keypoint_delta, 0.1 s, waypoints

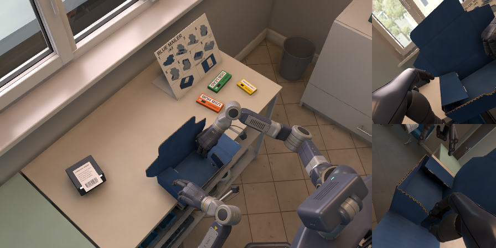R 90 1419 813, -17 98 -3, -74 -15 -65, 0, tips 15 39 123, 24 50 124, 7 52 125, -10 43 56, -22 42 51. L 11 1339 588, -33 90 28, 69 44 -58, 96, tips 15 12 123, 23 -106 124, 6 -106 125, -10 -40 67, -21 -39 60. Base. Camera 1458, 0 83 56, 100 -1 0

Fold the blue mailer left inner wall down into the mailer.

R500504499502500499502500499t505515495i496488494m499492495r500499500l501500500 L500500500499499499501499501t500500500i500500500m499500500r500500499l500500500 B500500500
